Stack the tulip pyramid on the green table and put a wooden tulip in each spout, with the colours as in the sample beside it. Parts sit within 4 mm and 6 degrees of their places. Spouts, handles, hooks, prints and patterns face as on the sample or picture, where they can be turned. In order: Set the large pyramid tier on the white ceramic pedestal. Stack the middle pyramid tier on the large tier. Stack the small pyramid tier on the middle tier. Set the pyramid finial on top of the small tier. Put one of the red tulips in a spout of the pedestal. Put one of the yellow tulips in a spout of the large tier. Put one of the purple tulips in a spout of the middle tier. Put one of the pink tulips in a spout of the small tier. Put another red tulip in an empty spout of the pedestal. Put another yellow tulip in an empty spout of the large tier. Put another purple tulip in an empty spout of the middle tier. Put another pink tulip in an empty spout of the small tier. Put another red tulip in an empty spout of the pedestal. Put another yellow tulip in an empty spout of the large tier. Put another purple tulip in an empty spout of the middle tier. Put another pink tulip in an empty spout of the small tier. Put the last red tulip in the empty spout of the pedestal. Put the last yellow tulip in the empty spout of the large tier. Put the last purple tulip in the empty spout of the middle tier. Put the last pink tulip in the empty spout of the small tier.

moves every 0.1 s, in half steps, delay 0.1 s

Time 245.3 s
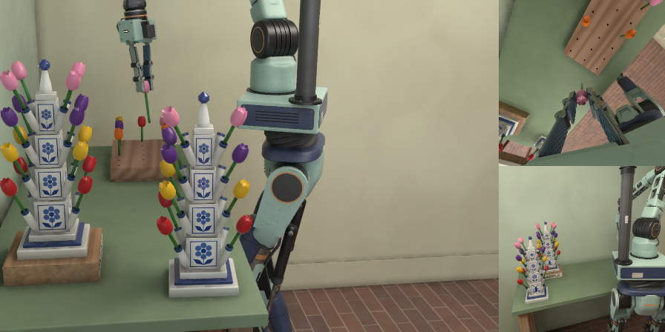C516 R428582727512599490554502584024e491472764

R518470396495498494500e482494473
R515470396495498494500e479498478
R515470396492498494500
R516470399492498494500
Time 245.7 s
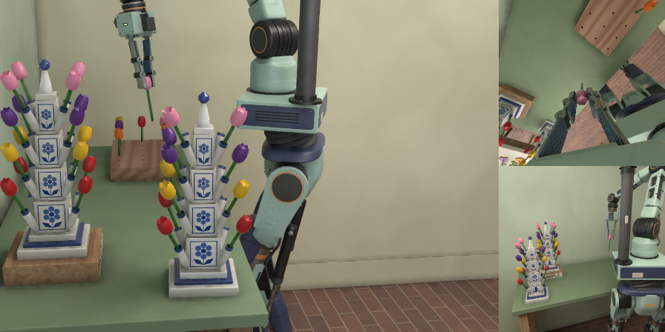C516 R431576707515598488552502585024e488470757

R517470398493496495500
R517470398493496495500e470504472
R515470396493498495500e466508472
R516470399493498495500e464508468
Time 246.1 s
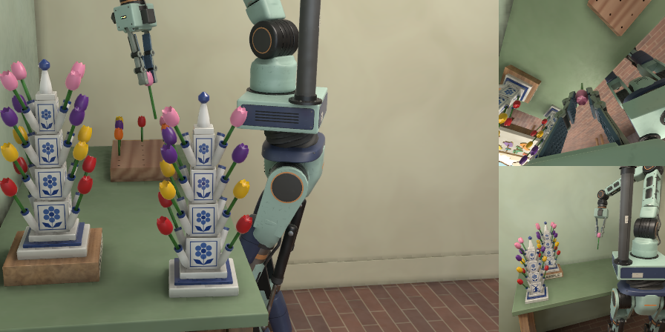C516 R436569681520597484550504587024e483470749

R518470396493498495500e464508463
R518470396493498495500e464510461
R517470398493498495500e462514457
R516470399493498495500
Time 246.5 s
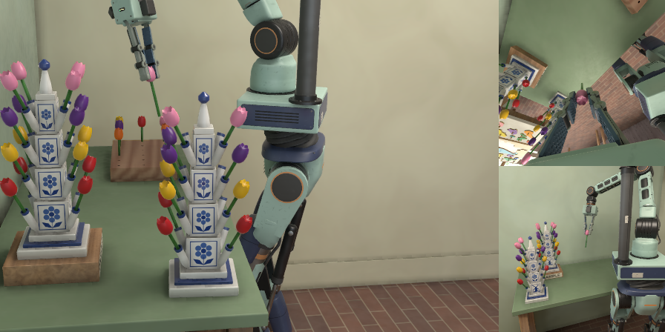C516 R439562659524595481549506587024e475472741

R517470398493498495500
R518470396493498495500
R515470396493498495500
R516472399493498495500e465526442
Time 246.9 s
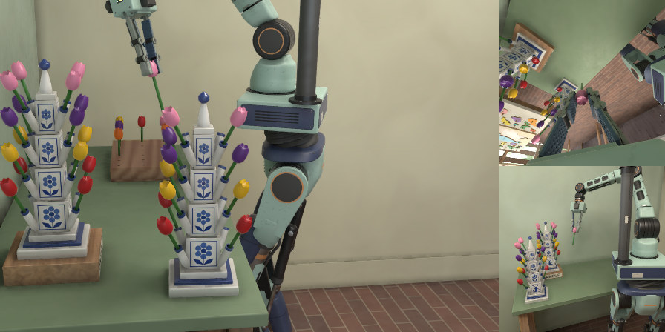C516 R443556636528593477547507588024e467475729

R517472398492498497500e467528439
R518474396492498497500
R519476394493498495500
R521480395493498495500
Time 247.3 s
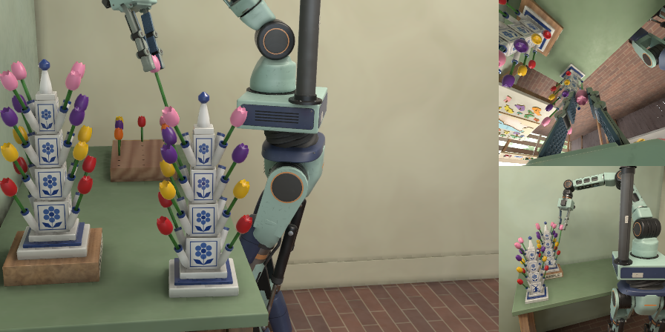C516 R447550614531591474546509588024e460481714

R521486398492498497500
R525504408492498497500e489538432
R527520419493500495500
R521528444
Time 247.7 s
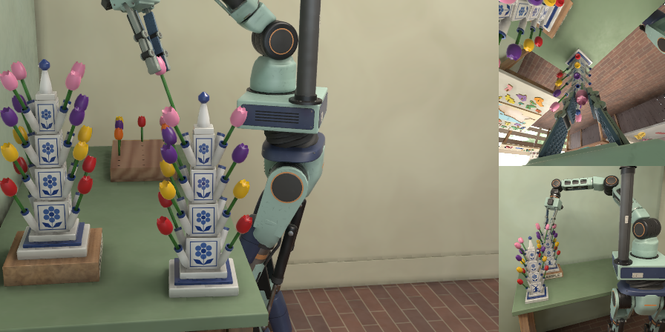C516 R452548594534590472544511589024e458489696

R515526471
R508514491497500501500
hold
hold
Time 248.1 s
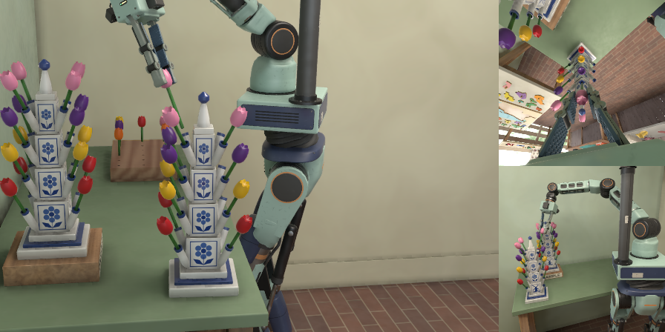C516 R455553586536588470545512589024e457493691

R499500502
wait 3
R499500502
hold
hold
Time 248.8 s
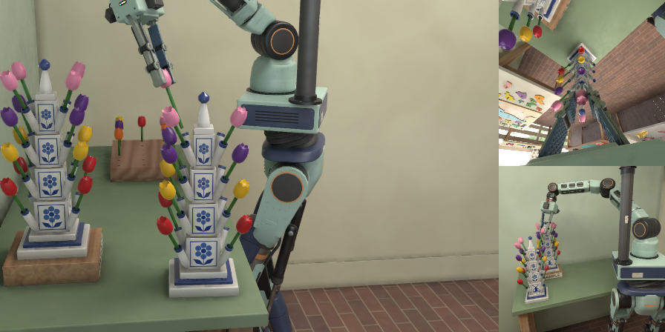C516 R455553587536588470545512589024e457493691

hold
R505508496
R509518494499500502500
R507522493
R506520495
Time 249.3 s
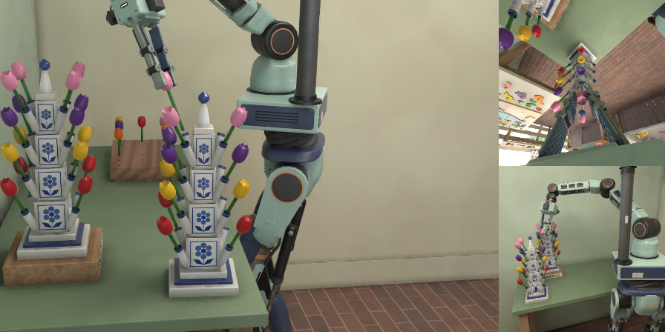C516 R456555586535588470545513589024e457493691

R507518493
R508520491
R508520491
R507520493
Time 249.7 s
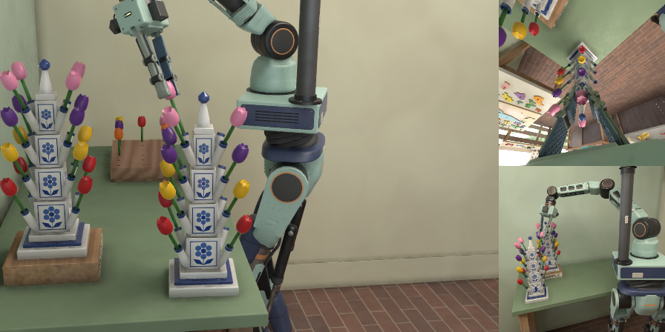C516 R458559584535588469545513589024e457494690

R507518493
R506516495
R505510496
hold
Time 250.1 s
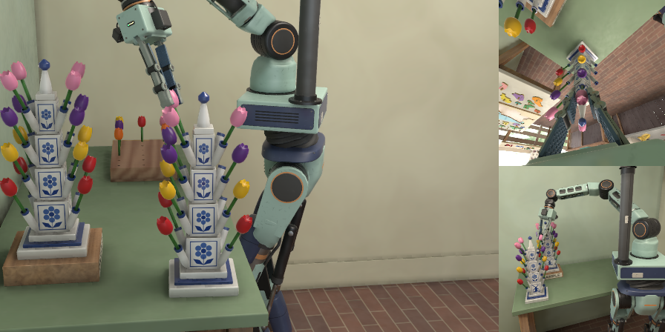C516 R459563583535588469545513589024e456495689

hold
hold
R500500500500500500517
hold
hold
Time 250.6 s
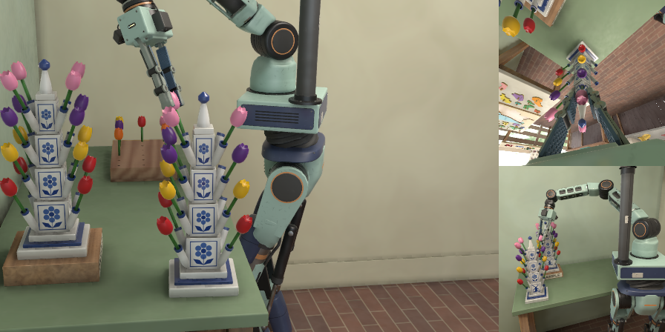C516 R459564583535588469545513589024e456495689

hold
hold
hold
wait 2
R493482507
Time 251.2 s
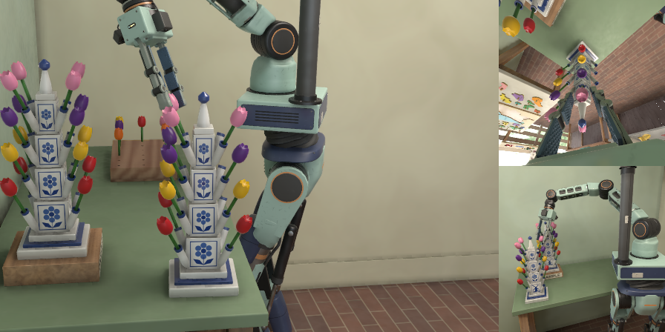C516 R459564583535588469545513589042e456495689

R484464516
R475446529e499486523
R470442547502498501500e498482535
R469460573502494504500
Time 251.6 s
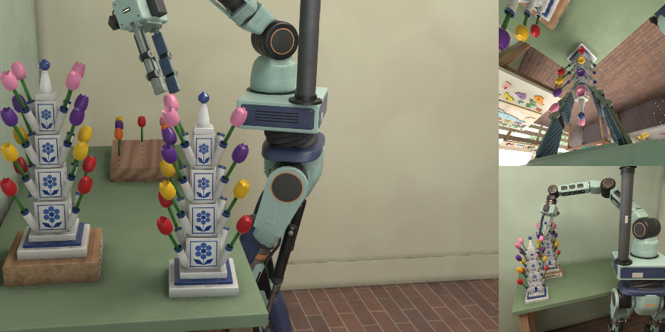C516 R456557586535589469545513588042e457493692

R470482596501492506500
R474502608502492504500
R477514608502492504500e505474584
R480522607504492505500e508478583
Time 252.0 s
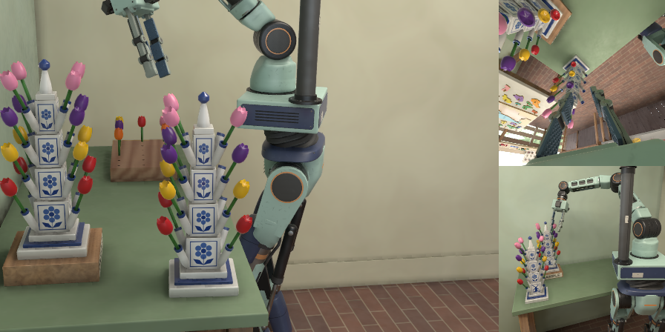C516 R449552608533590472539514591042e458485707

R481524608504492505500
R482524607504492505500
R482526607505492503500
R482528607505490503500e518490568
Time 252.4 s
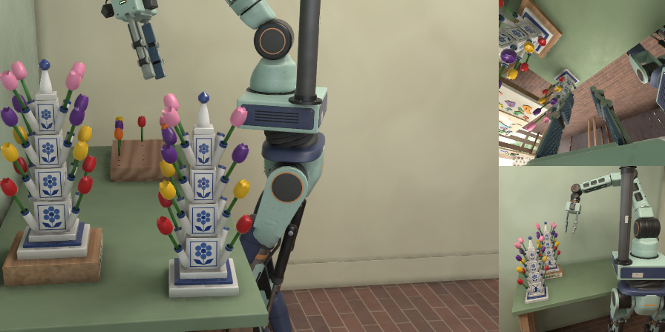C516 R445557632530592475534514593042e461480725

R481526606502490504500e520494567
R481526606502492504500e525494563
R482526607505492503500e525494559
R481528608505492503500e526496557
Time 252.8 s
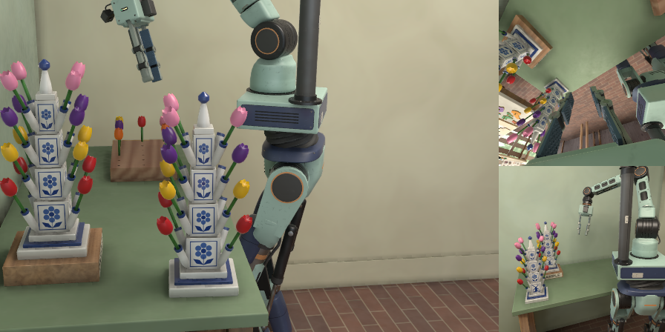C516 R441563655528593478527514595042e467477741

R480528607504492505500e526498554
R481528608504492505500e529500554
R481526608505490503500e526504550
R481526608505490503500e526506547
